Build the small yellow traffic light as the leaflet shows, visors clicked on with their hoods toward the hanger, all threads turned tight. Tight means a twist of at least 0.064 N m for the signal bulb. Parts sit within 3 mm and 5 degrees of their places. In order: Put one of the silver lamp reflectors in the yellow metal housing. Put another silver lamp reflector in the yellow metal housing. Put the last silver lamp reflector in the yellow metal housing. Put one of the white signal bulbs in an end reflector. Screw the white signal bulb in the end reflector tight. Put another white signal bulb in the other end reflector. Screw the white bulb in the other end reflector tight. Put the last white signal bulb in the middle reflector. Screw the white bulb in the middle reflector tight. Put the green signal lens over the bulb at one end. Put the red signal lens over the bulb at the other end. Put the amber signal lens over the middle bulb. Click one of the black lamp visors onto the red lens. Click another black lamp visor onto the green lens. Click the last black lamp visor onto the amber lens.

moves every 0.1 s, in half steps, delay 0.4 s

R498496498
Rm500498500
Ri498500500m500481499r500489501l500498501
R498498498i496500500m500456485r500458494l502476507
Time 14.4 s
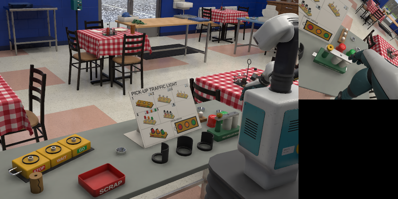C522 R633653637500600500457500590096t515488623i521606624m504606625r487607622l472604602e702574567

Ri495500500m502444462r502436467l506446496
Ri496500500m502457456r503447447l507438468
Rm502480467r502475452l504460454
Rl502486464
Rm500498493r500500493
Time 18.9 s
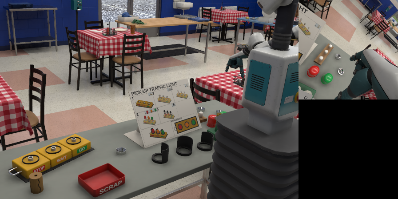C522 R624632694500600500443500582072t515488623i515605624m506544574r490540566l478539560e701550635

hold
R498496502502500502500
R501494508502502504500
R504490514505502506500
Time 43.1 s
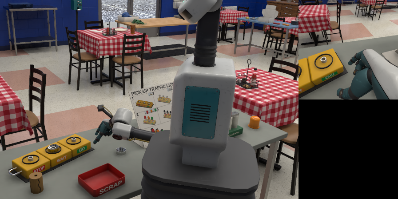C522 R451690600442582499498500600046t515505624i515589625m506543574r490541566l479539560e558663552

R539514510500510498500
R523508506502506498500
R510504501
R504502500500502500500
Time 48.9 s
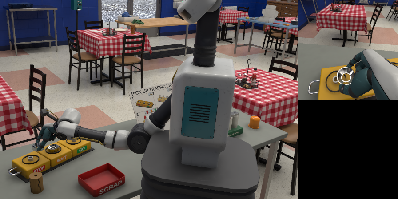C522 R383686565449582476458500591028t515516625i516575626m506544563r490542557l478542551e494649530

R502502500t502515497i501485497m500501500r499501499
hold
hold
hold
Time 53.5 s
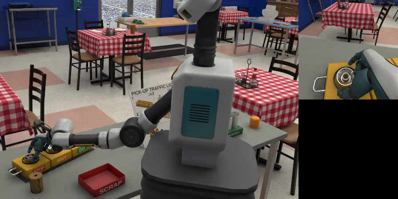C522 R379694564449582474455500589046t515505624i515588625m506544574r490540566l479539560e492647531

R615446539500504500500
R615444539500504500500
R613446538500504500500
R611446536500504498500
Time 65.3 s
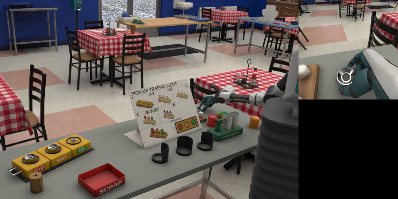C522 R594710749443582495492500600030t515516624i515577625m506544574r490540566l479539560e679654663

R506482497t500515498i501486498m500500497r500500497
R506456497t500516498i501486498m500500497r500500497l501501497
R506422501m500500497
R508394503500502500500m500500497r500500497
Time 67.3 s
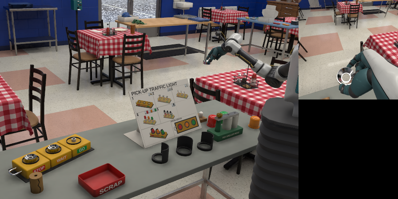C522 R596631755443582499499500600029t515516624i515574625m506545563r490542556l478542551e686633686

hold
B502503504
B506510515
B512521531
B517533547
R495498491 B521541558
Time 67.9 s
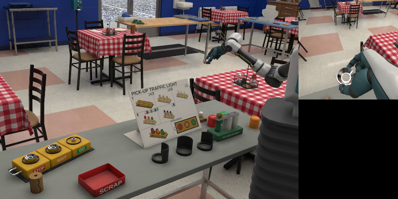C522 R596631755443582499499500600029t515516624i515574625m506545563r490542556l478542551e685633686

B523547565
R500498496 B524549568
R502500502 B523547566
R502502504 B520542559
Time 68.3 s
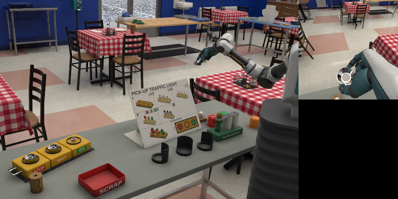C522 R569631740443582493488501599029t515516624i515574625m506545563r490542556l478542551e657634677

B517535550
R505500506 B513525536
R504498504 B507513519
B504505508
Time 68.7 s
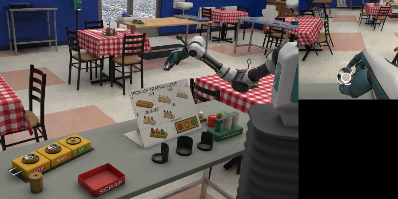C522 R520631699446582482469500595029t515516624i515574625m506545563r490542556l478542551e619634657

B508501509
B516502518
R493500493500498500500 B524505529
R482502484 B532506539
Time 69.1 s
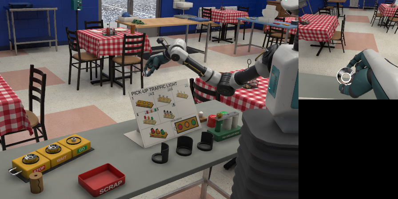C522 R501631678448582477460500592029t515516624i515574625m506545563r490542556l478542551e606634647

B538507546
B542508551
B544509553
B544509553
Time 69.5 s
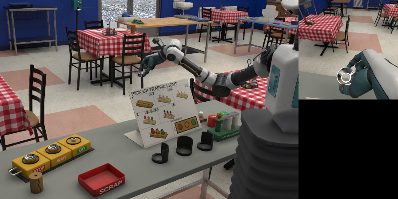C522 R492631673448582474456500590029t515516624i515574625m506545563r490542556l478542551e594634643

B541509550
B538509548
B532508541
B526506533
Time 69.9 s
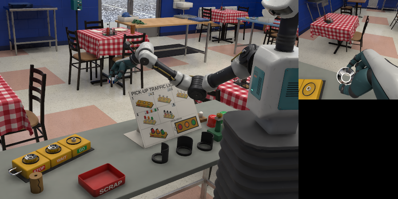C522 R450632640454582466441500581029t515516624i515574625m506545563r490542556l478542551e554634627

B519504523
B511502513
hold
hold
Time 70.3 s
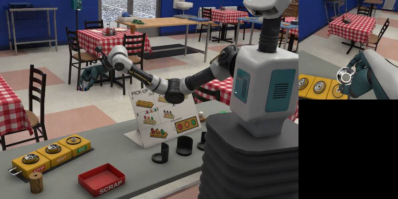C522 R426632613458582461432500573029t515516624i515574625m506545563r490542556l478542551e534634615

hold
hold
hold
hold
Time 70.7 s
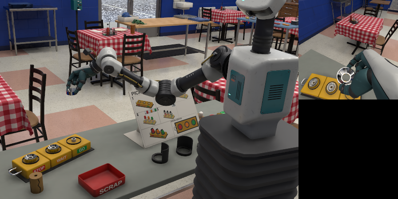C522 R418632602460582459428500570029t515516624i515574625m506545563r490542556l478542551e527634610

hold
R504496500
hold
hold
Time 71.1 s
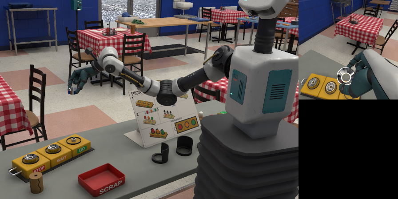C522 R419632603460582459428500570029t515516624i515574625m506545563r490542556l478542551e526634609

hold
R502518500
R500544504500502500500
R499574508
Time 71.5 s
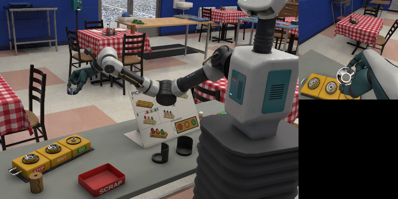C522 R419632602460582459428500570029t515516624i515574625m506545563r490542556l478542551e526634609

R497592510500504500500
R497608512500504500500
R497612512500504502500
R499614512500504502500
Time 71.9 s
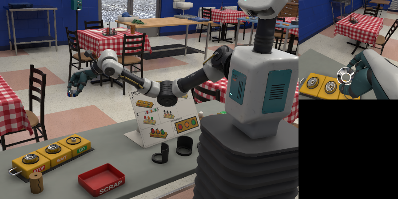C522 R418636603460582459429500570029t515516624i515574625m506545563r490542556l478542551e527636609

R499616512500506500500
R497610512
R497600510500504500500
R499582508
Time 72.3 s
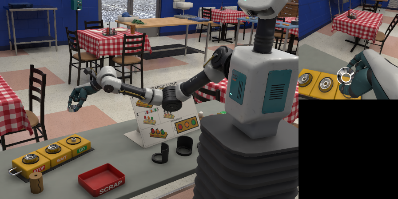C522 R417657606459582460430500572029t515516624i515574625m506545563r490542556l478542551e533642608

R500564504
R502544502502502502500
R504528500
R504512498
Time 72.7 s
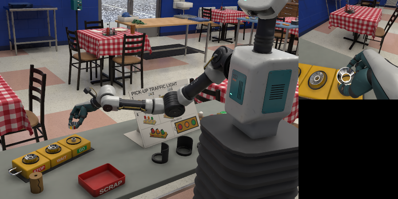C522 R416682609458582461432501574029t515516624i515574625m506545563r490542556l478542551e535646601

hold
R502496498
hold
hold
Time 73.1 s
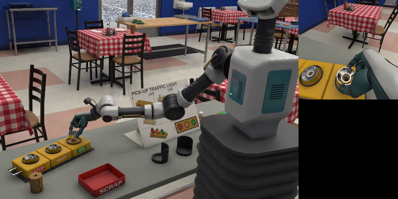C522 R416691609457582462433500574029t515516624i515574625m506545563r490542556l478542551e534647599

hold
hold
R502492498
hold
R502492498
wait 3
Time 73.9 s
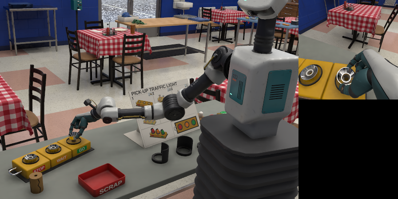C522 R416692609457582462433500574029t515516624i515574625m506545563r490542556l478542551e534647598

R502498500
R502502502
R502506502
R502508502
R502508500
R502506498
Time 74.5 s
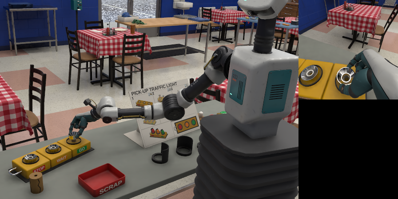C522 R416692609457582462433500574029t515516624i515574625m506545563r490542556l478542551e534647598

R502508498
R502508500
R504508500
R504508500
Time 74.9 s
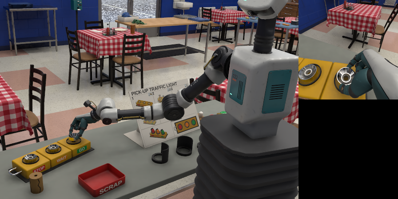C522 R416694610457582462433500574029t515516624i515574625m506545563r490542556l478542551e533647598

R504506498
hold
hold
R504498500
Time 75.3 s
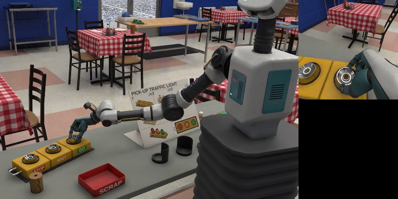C522 R416697610457582462433500574029t515516624i515574625m506545563r490542556l478542551e533647597

hold
Rt501509499i501490499r500501500
R502496498t500502500i500498500r500501500
Rt499498500i500502500r500499500
Rt499496500i500503500r500499500
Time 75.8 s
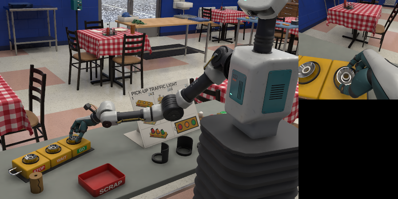C522 R416698610457582462433500574029t515516624i515574625m506545563r490542556l478542551e533647596

Rt499493500i500507500m500500501r500499501l500500501
Rt499488500i500512500m500499505r500500503l500499504
Rt499487499i500514499m500500506r500499504l500499503
Rt499486499i500509499m500500506r500499507l501498505
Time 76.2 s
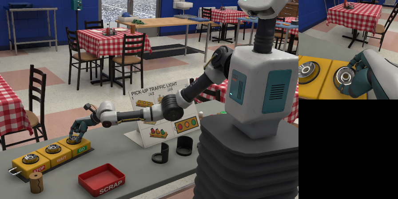C522 R416698610457582462433500574030t515516625i515576626m506545563r490543556l478542551e532647596

Rt499486499i500501500m500500506l500500503
Rt500498500i500497500m500499505l500500503
Rt500504500m500499504r500500502l500500502
Rt500506500r500500502
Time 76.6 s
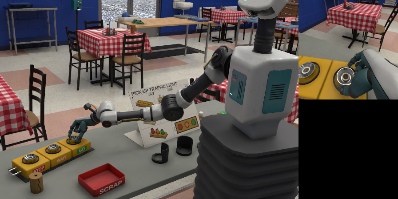C522 R416697610457582462433500574041t516510624i515588625m506544568r490541559l478540554e532647596

R502488500t500504500
R504468500l501500501
R504442502
R506412503504500504500
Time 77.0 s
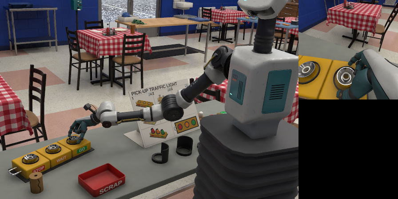C522 R416698609457582462433500574047t515503624i515587625m506544573r490541564l478540557e532647596

R509392507511502507500l500499501
R515382512517502510500
R518376518521502512500
R519374522522502514500
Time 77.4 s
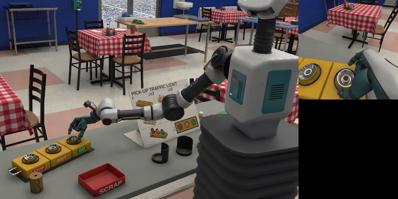C522 R416690610457582462433499575043t515507624i515586625m506543574r490541566l479540559e535647600

R518376520522504514500
R518378520524504513500
R518384518524504513500
R516394516522502514500
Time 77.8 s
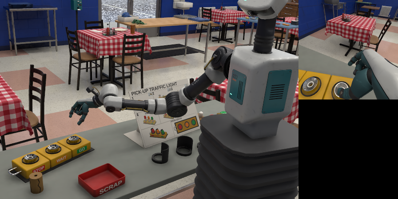C522 R418670613452583472435488575043t515507624i515586625m506543574r490541566l479539559e538646607

R513408513517502512500
R511426511515502508500
R509448507511502505500
R504470504
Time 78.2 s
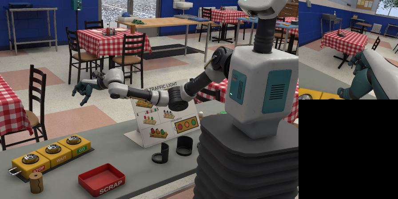C522 R421644618442581488439468573043t515507624i515586625m506543574r490541566l478539560e540641616

hold
hold
hold
hold
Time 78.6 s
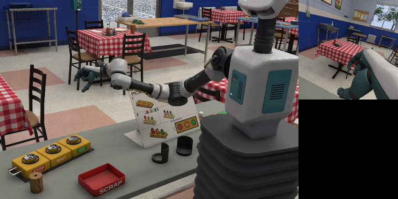C522 R423631621439579496442459570043t515507624i515586625m506543574r490541566l478539560e539638619

hold
R502498498
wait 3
B499500500
B493498497
B483495493
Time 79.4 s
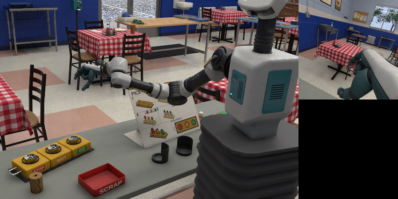C522 R423630621438579496442458570043t515507624i515586625m506543574r490541566l478539560e539638620

B472492490
B463489486
B456488483
B452487482
B449486481
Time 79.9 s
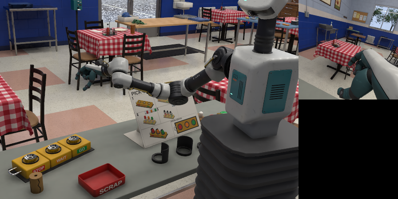C522 R425631624439579497443458570043t515507624i515586625m506543574r490541566l478539560e543638622

B451486481
B453487482
B459488484
B466490487
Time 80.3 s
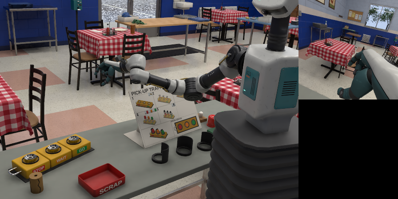C522 R447630644438579500446458573043t515507624i515586625m506543574r490541566l478539560e563638636

B475493490
B486496494
B494498497
B494497498
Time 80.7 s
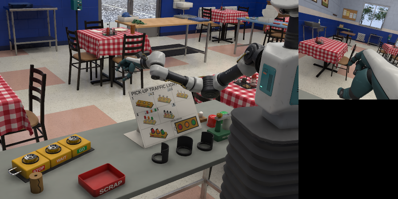C522 R473630665438578503451458576043t515507624i515586625m506543574r490541566l478539560e589638651

B486494495
B477490491
R517492508500500502500 B469487487
B462484485
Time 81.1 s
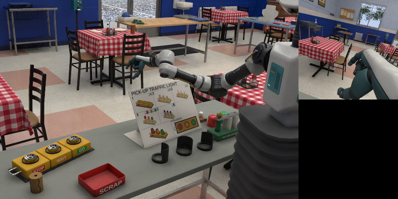C522 R480630670438579504452458577043t515507624i515586625m506543574r490541566l478539560e594638653

B457482484
B456482483
B456482482
B457482483
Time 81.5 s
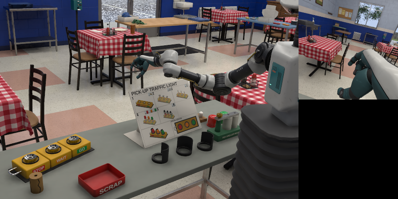C522 R489630679439579506454458578043t515507624i515586625m506543574r490541566l478539560e605637662

B460483484
B464485486
B470488488
B479491491
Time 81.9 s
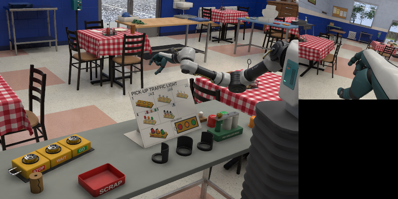C522 R516630701439578510458458580043t515507624i515586625m506543574r490541566l478539560e632638676

B487494494
hold
hold
hold
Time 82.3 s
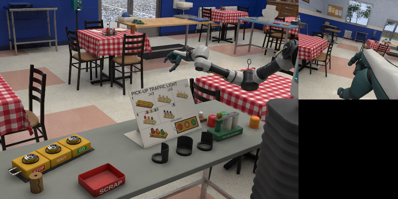C522 R536630715439578512462458582043t515507624i515586625m506543574r490541566l478539560e648638685

hold
hold
hold
hold
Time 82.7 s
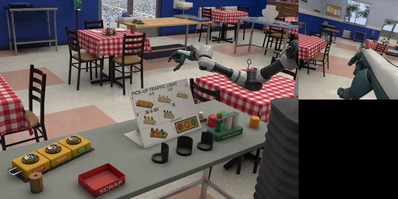C522 R537630716439578512462458582043t515507624i515586625m506543574r490541566l478539560e649638685

hold
hold
R505512509503496490500t500506500i500494500
R511530527503492475500
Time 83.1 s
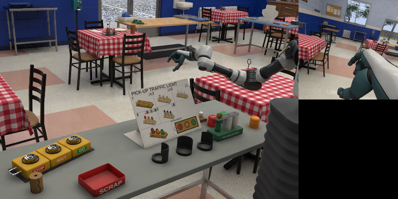C522 R538630717439578512462458582043t515507624i515586625m506543574r490541566l478539560e650638686

R521548546506486463500i500494500
R531558557507480453500t500504500i500495500
R541562562506474449500t500504500i500496500
R549560563504470447500
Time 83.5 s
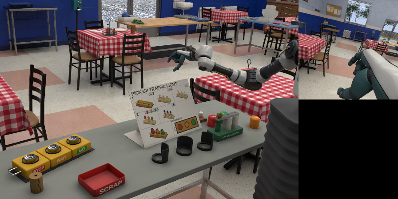C522 R538631717441580512460458582042t515507624i515585625m506543574r490541566l478539560e650638686

R555556562500466450500t500499500i500500501
R561560556499462454500t500503500i500496500
R554582534498460466500t500502500i500499500
R547608511496460478500t500506500i500494499
